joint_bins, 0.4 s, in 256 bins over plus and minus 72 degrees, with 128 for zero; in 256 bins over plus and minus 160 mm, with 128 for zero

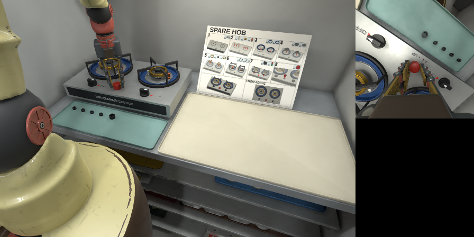R joints -13 17 35 90 0 38 163, 572 132 918, 0 0 -100, -50 87 1, 30. Torso joints 250. Base. Camera -120 -295 1381, 73 17 -66, 22 -98 -1

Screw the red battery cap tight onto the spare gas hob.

128 128 128 128 128 128 128 77 128 128 128 128
